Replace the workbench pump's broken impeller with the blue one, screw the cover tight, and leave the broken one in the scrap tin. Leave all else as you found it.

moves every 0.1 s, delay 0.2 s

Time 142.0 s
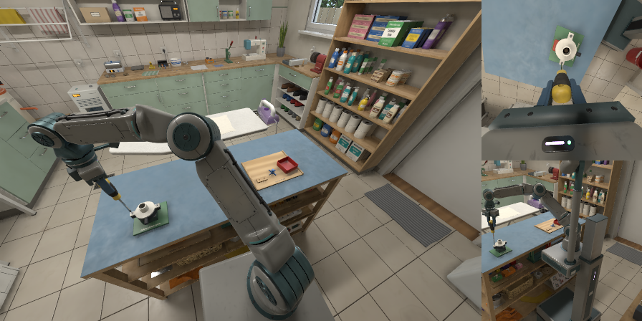C544 R388614332499600500555500416031e476552322 E482544

R500500500500560500500
R501499500500560499500
R501500501500560499500
R501500501500561500500e497496490
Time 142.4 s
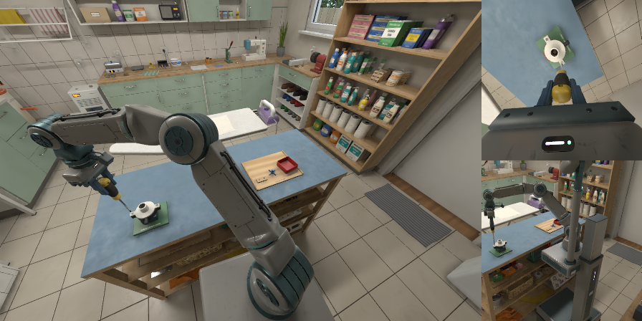C544 R388614332499600501469500405031e474549316 E482544

R501500500500561500500
R501499500500560500500
R500499499499560500500
R501500500499560499500
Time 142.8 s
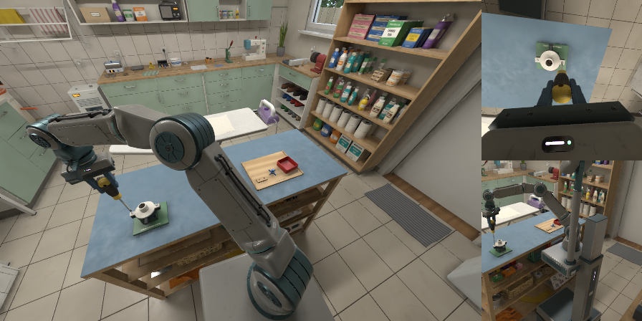C544 R389614332500600501406501465031e473546310 E482544

R501500501500560499500
R500500500500560499500
R501499499500560500500
R501500500500561500500e497498492
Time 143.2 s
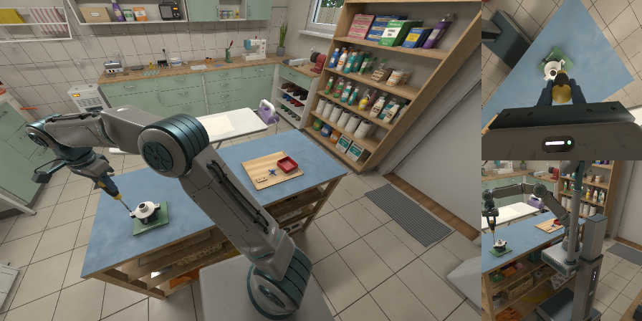C544 R389614332501600500414501551031e471546305 E482544

R500501499500561499500
R500502499500556499500
R500503499500535500500
R500504500500513500500
